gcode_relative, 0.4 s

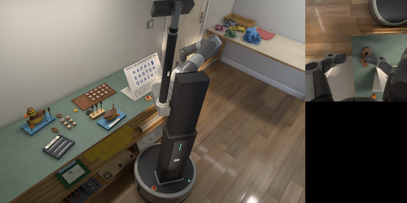R 555 -231 881, -1 1 -100, -46 89 2, 48, tips 0 -37 158, 30 125 157, 0 35 161, -30 124 157. Base. Camera -1124 596 2202, 70 -24 -67, -26 -96 8

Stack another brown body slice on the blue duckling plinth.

G91 G1 X-5.3 Y39.5 Z-1.6 A0.3 B0.2 C-0.1 S48.3
